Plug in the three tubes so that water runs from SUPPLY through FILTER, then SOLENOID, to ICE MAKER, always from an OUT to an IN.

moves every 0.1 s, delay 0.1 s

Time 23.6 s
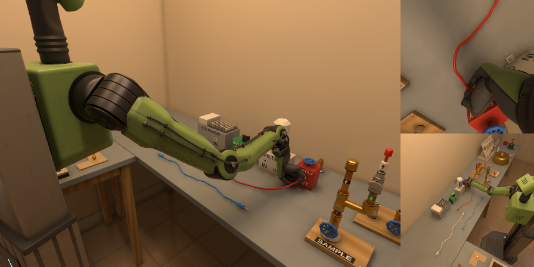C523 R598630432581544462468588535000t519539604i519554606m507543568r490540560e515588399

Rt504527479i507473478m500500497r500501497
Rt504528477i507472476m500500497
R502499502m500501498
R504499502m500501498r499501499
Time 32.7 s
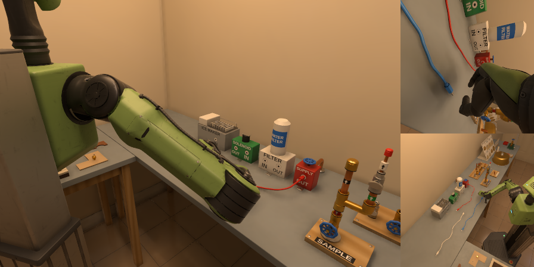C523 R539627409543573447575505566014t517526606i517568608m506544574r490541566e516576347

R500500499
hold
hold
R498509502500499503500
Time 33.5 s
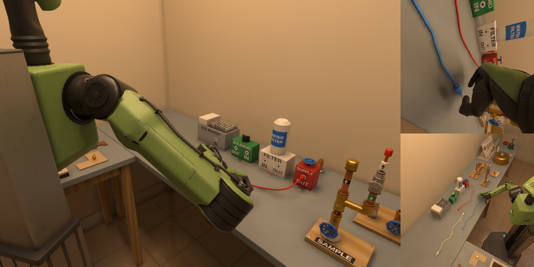C523 R538636410537577448573510568014t517526606i517568608m506544574r490541566e512582346

R498515502501500503500
R499508501501500502500
hold
hold
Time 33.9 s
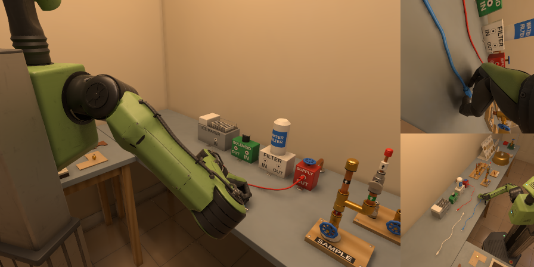C523 R537640410535579449572512568014t517526606i517568607m506544574r490541566e510584346

hold
Rt500504500i500495500
hold
R500501499
Rt500502500i501495500
Rt500502500
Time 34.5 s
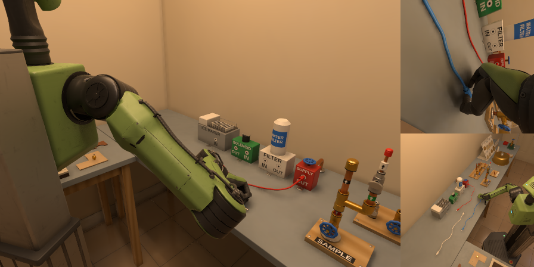C523 R537640410535579449572512568009t517530606i518565607m506544574r490541566e510584346

Ri500495500
Rt500502500i500495500
Rt500503500i500495500
Rt500503500
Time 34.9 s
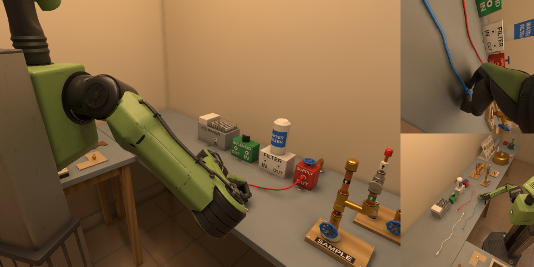C523 R537640410535579449572512568005t517532606i518560608m506544574r490541566e510584346

Rt500501499i500498499
Rt501507496i501492496m500500497r500500498
Rt502513492i503487492r500500497
R500499499499500500500t502514492i503486492m500500497
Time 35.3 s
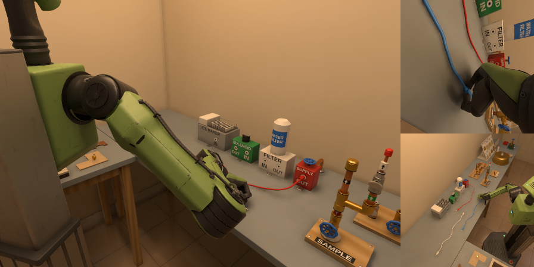C523 R537640410535579449572512568003t517533606i518559607m506544573r490541565e510584346

R500496499499500499500t502515492i503486492m500500497r500500497
R500491499499500498500i501486493m500500497r500500497
R500486500499500497500t501511494i502490495m500500497
R499482500500500496500t500507496i501494497m500500497r500500497
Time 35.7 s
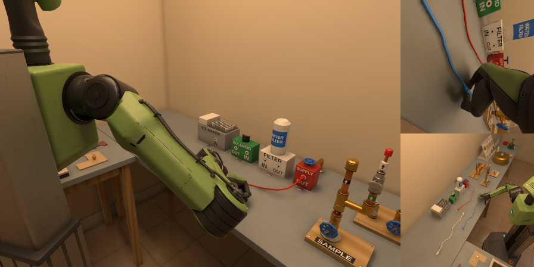C523 R537638410537577448573511568002t518534606i519558608m506544569r490541561e511583346

R499479500499501496500m500500497
R500483500499501497500m500500497r500501497
R500491500t501507497m500500497
hold
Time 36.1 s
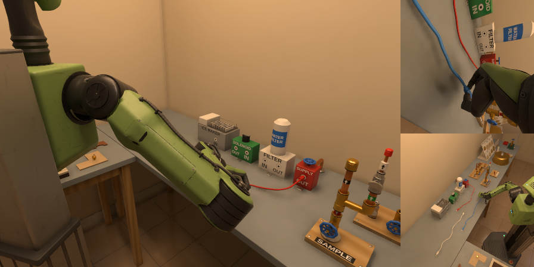C523 R537630410540575447574508567002t517534606i518558608m506544565r490541558e514580347

R500500500500500500500m500501498r500501499
hold
R501498501496497500500
R503495503490493500500
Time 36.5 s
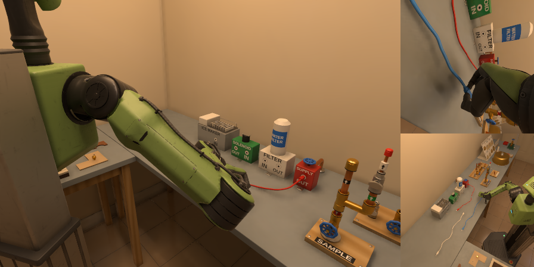C523 R537630410540575447573508567003t518534606i518558608m506545563r490542556e514580347

R505494507486490500500
R507495510485488501500
R509496511485488501500t501508496i501493496r500501499
R510496511484488502500
